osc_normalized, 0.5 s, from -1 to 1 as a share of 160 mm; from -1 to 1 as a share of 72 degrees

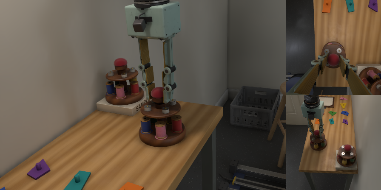R 766 -574 140, 0 0 -100, -12 -99 0, 45. Camera 1490 -179 487, -78 -48 -39, -49 87 -9

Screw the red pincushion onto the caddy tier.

[-0.002, 0.004, -0.001, 0.000, 0.001, -0.229, 0.60]
